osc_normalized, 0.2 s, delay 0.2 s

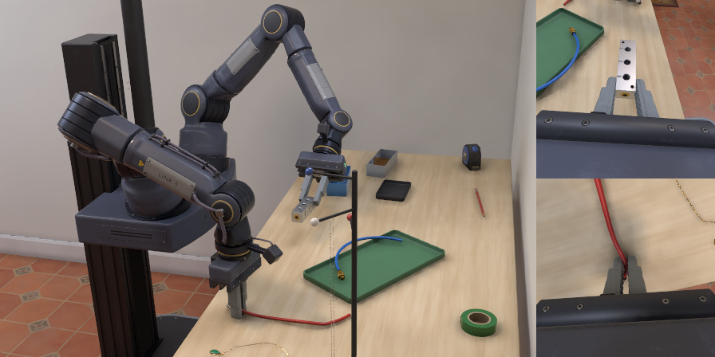R 402 -516 13, 0 0 -100, -21 -98 0, 6. L 451 -138 86, -10 -84 -53, -99 11 0, 25. Camera 818 -1571 734, -29 88 -37, 96 29 -4

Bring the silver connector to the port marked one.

[0.025, 0.033, 0.151, -0.010, -0.031, 0.021, 1.00, 0.100, 0.114, 0.057, 0.001, -0.010, 0.090, 1.00]
